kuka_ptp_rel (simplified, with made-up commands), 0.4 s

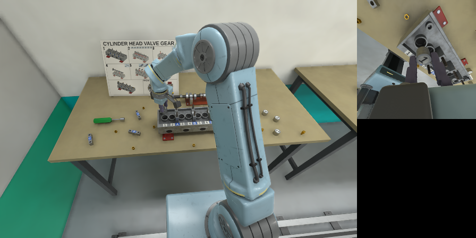R joints -15 31 15 101 -26 58 -42, 520 213 151, -1 -1 -100, 86 -51 0, 27. Torso joints 488. Base. Camera 17 179 672, 64 -5 -76, -8 -100 0

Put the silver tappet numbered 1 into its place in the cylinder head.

PTP_REL {A1 -0.40, A2 2.36, A3 -0.52, A4 1.49, A5 0.35, A6 -4.50, A7 2.17}
GRIP(17.5)
